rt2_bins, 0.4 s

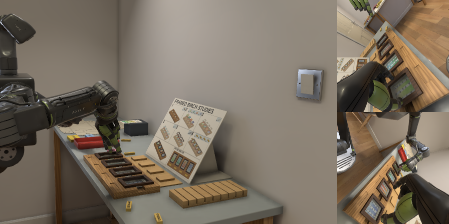R 318 -325 165, 42 4 -91, -9 100 0, 47, tips 15 4 125, 15 90 126, 6 43 74, -10 41 66, -21 39 60. L 399 11 58, 17 0 -99, 0 100 0, 31, tips 15 -14 124, 15 -77 125, 6 -43 74, -10 -41 66, -21 -39 59. Base. Camera -1 -1382 461, 43 89 -16, 90 -44 3

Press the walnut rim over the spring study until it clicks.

0 128 128 128 128 128 128 130 128 128 128 128 128 128 128 128 128 128 128 128 128 128 128 127 128 115 128 128 128 156 127 134 128 127 122 128 128 128 129 128 128 129 128 128 128 128 128 128
